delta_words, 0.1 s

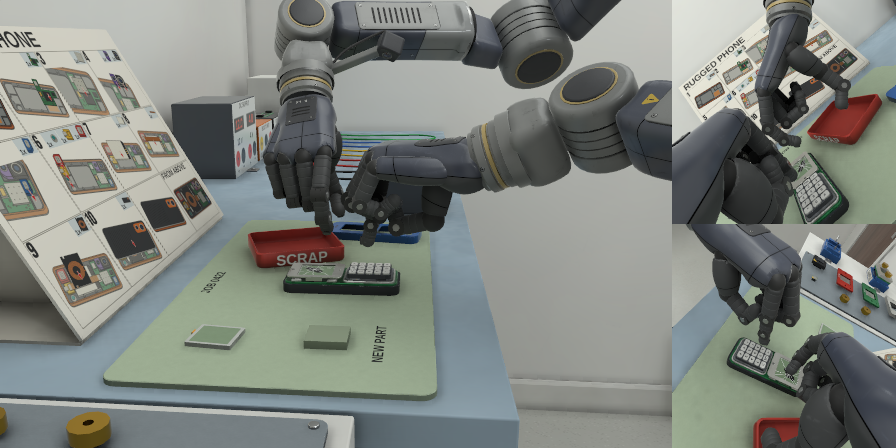R -6 186 693, 18 98 -5, -17 -1 -98, 40, tips 15 9 116, 15 84 117, 6 44 74, -10 40 66, -21 39 59. L 29 184 623, -47 86 19, 80 50 -32, 0, tips 21 -44 80, 17 -46 124, 6 -43 75, -10 -40 66, -22 -39 60. Base. Camera 243, 0 26 96, 100 2 0

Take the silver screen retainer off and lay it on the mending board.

R left 13 down 9 near 40 ccw 2 tipleft 1 open 1t500500500i500500500m500500500r500500499l500500500 L left 3 down 6 away 2t500500500i500500500m500500500r500500500l500500500 B500500500
